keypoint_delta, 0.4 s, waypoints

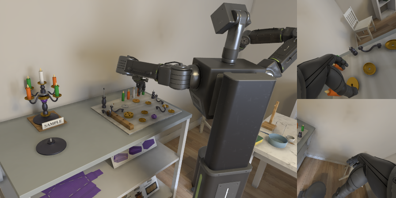R 559 360 1464, 0 100 0, -24 0 97, 81, tips 13 -10 103, 18 89 104, 3 90 105, -11 90 102, -24 88 86. L 3 631 1480, 0 100 -1, -33 -1 -94, 60, tips 13 -3 104, 20 -76 106, 5 -75 105, -8 -34 56, -18 -33 50. Base. Camera 1543, 4 42 91, 100 -9 0

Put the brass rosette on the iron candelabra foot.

R500500500500500499500500499 L467567519492502502512499503t500500500i500500500m500499500r500500500l500500501 B500500500
